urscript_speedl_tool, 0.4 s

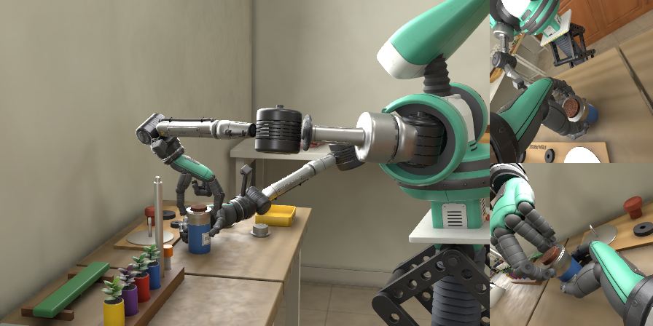R -110 457 1453, -21 25 -95, -98 0 21, 47, tips 15 15 124, 21 76 126, 4 77 125, -12 77 122, -27 73 109. L -109 401 1449, 0 100 0, -99 0 -10, 58, tips 15 -10 124, 24 -82 125, 6 -83 126, -10 -41 66, -21 -39 59. Base. Camera 1364, 0 19 98, 100 0 0

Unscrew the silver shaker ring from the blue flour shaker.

speedl(in_tool([0.000, 0.000, 0.000, 0.00, 0.00, 0.00]), a=5) # right
rq_move(169) # right
set_thumb([0.000, 0.000, 0.000]) # right
set_index([0.000, 0.000, 0.000]) # right
set_middle([0.000, 0.000, 0.000]) # right
set_ring([0.000, 0.000, 0.000]) # right
set_little([0.000, 0.000, 0.000]) # right
speedl(in_tool([0.000, 0.004, -0.002, -0.01, 0.01, -1.94]), a=5) # left
rq_move(153) # left
set_thumb([0.006, -0.084, -0.015]) # left
set_index([-0.003, 0.045, -0.005]) # left
set_middle([-0.002, 0.043, -0.010]) # left
set_ring([0.000, 0.001, -0.009]) # left
set_little([0.002, 0.000, -0.008]) # left
set_base([0.000, 0.000, 0.000])
